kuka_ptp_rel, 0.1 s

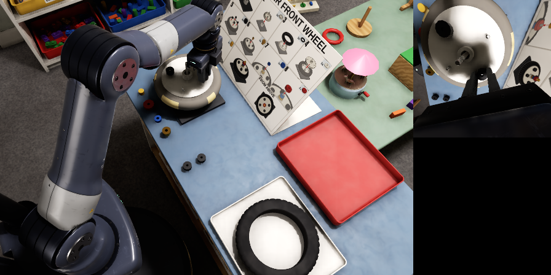R joints -27 47 59 0 73 90, 557 260 105, -1 0 -100, 89 46 -1, 23. Torso joints 412. Base. Camera 249 -266 843, 24 41 -88, 86 -51 0

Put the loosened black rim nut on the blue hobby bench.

PTP_REL {A1 -0.06, A2 0.08, A3 -0.15, A4 -0.12, A5 0.11, A6 -12.09}
GRIP(0.0)
